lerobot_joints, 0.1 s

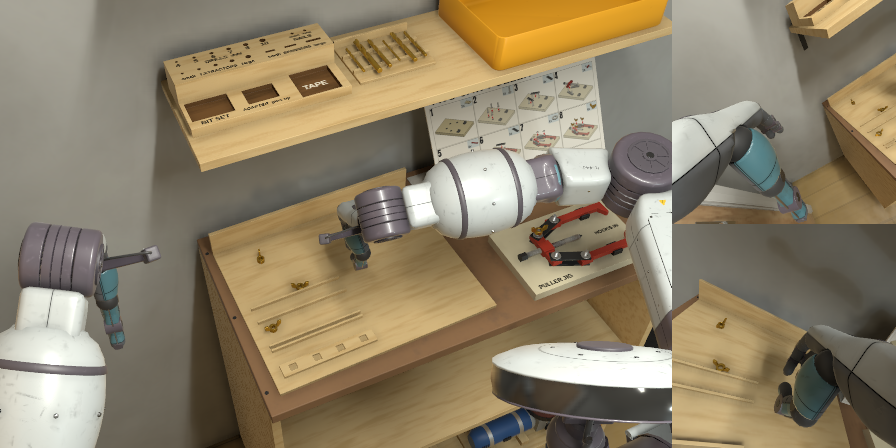R joints 138 26 -95 106 63 -89 93, 767 36 80, 0 0 -100, 98 -21 0, 5, tips 24 40 134, 26 76 135, 9 55 93. L joints 145 80 -71 106 87 -93 26, 643 495 318, 0 0 -100, -100 0 0, 119, tips 22 14 152, 30 -130 154, 6 -130 154. Torso joints 281. Base. Camera -136 444 1195, 64 -26 -72, -40 -92 -2
{"right_j1.pos": 138.1, "right_j2.pos": 26.0, "right_j3.pos": -95.3, "right_j4.pos": 106.5, "right_j5.pos": 63.1, "right_j6.pos": -88.6, "right_j7.pos": 93.1, "right_grip.pos": 4, "right_thumb_x.pos": 23.8, "right_thumb_y.pos": 40.2, "right_thumb_z.pos": 133.7, "right_index_x.pos": 26.4, "right_index_y.pos": 76.1, "right_index_z.pos": 135.4, "right_middle_x.pos": 8.8, "right_middle_y.pos": 54.5, "right_middle_z.pos": 93.0, "left_j1.pos": 144.9, "left_j2.pos": 79.6, "left_j3.pos": -70.5, "left_j4.pos": 106.0, "left_j5.pos": 87.3, "left_j6.pos": -92.5, "left_j7.pos": 25.9, "left_grip.pos": 100, "left_thumb_x.pos": 21.5, "left_thumb_y.pos": 13.6, "left_thumb_z.pos": 151.9, "left_index_x.pos": 29.9, "left_index_y.pos": -129.6, "left_index_z.pos": 153.6, "left_middle_x.pos": 5.8, "left_middle_y.pos": -130.2, "left_middle_z.pos": 154.5, "t1.pos": 281.4, "forward.pos": 0.0, "left.pos": 0.0, "turn_left.pos": 0.0}

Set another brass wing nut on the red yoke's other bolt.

{"right_j1.pos": 137.8, "right_j2.pos": 20.0, "right_j3.pos": -94.7, "right_j4.pos": 101.2, "right_j5.pos": 63.7, "right_j6.pos": -88.5, "right_j7.pos": 92.2, "right_grip.pos": 4, "right_thumb_x.pos": 23.8, "right_thumb_y.pos": 40.3, "right_thumb_z.pos": 133.7, "right_index_x.pos": 26.3, "right_index_y.pos": 75.9, "right_index_z.pos": 135.4, "right_middle_x.pos": 8.7, "right_middle_y.pos": 53.9, "right_middle_z.pos": 93.1, "left_j1.pos": 145.0, "left_j2.pos": 79.5, "left_j3.pos": -70.5, "left_j4.pos": 105.9, "left_j5.pos": 87.4, "left_j6.pos": -92.6, "left_j7.pos": 25.9, "left_grip.pos": 100, "left_thumb_x.pos": 21.5, "left_thumb_y.pos": 13.6, "left_thumb_z.pos": 151.9, "left_index_x.pos": 29.9, "left_index_y.pos": -129.6, "left_index_z.pos": 153.6, "left_middle_x.pos": 5.8, "left_middle_y.pos": -130.2, "left_middle_z.pos": 154.5, "t1.pos": 280.1, "forward.pos": 0.0, "left.pos": 0.1, "turn_left.pos": 0.0}
